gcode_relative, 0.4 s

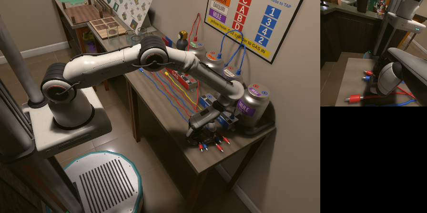R 537 -310 14, -13 -31 -94, -92 40 0, 12, tips 24 43 154, 25 91 157, 9 62 105, -14 57 94, -31 55 85. Base. Camera 69 -696 866, 36 59 -72, 87 -50 2

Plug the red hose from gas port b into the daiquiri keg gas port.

G91 G1 X-25.4 Y11.6 Z-4.2 A0.1 B0.2 C-9.8 S12.7
M100 (thumb) 0.7 -1.0 0.2
